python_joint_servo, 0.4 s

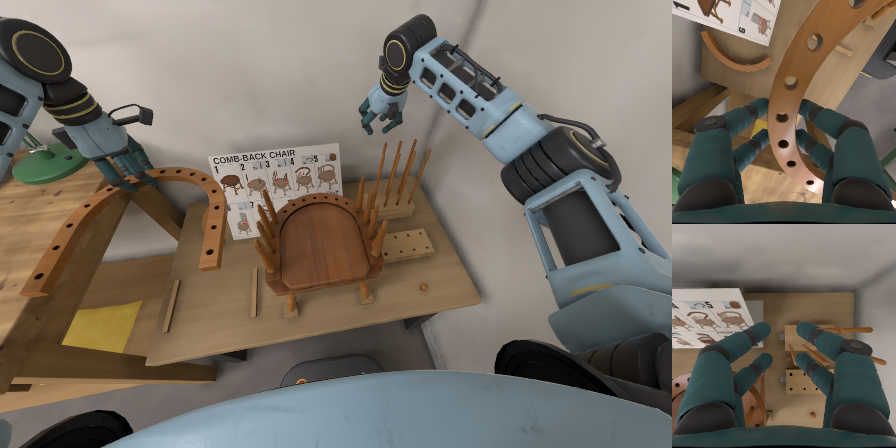R joints 85 29 -68 66 64 -84 122, 679 -199 381, 43 1 -90, 3 -100 0, 24, tips 19 -20 131, 19 20 131, -19 20 131, -19 -20 131. L joints 77 51 -53 81 76 -115 47, 529 345 391, 0 1 -100, -93 -38 -1, 22, tips 18 18 130, 19 -20 130, -19 -20 131, -19 18 131. Torso joints 627. Base. Head -8 54. Camera 127 -9 717, 57 -8 -81, -14 -99 0
right.servo_j([1.483, 0.511, -1.188, 1.160, 1.119, -1.465, 2.123])
right.gripper.move(0.024)
right.move_thumb(0.019, -0.020, 0.131)
right.move_index(0.019, 0.020, 0.131)
right.move_middle(-0.019, 0.020, 0.131)
right.move_ring(-0.019, -0.020, 0.131)
left.servo_j([1.350, 0.886, -0.924, 1.415, 1.330, -2.005, 0.816])
left.gripper.move(0.022)
left.move_thumb(0.018, 0.018, 0.130)
left.move_index(0.019, -0.020, 0.130)
left.move_middle(-0.019, -0.020, 0.131)
left.move_ring(-0.019, 0.018, 0.131)
torso.move(0.627)
base.move(0.000, 0.000, 0.000)
head.move(-0.139, 0.948)

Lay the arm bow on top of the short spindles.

right.servo_j([1.485, 0.513, -1.192, 1.161, 1.123, -1.463, 2.124])
right.move_middle(-0.019, 0.021, 0.131)
left.servo_j([1.625, 0.672, -1.211, 1.327, 1.524, -1.967, 1.044])
left.gripper.move(0.007)
left.move_thumb(0.018, -0.006, 0.118)
left.move_index(0.019, 0.017, 0.110)
left.move_middle(-0.019, 0.017, 0.110)
left.move_ring(-0.019, -0.018, 0.109)
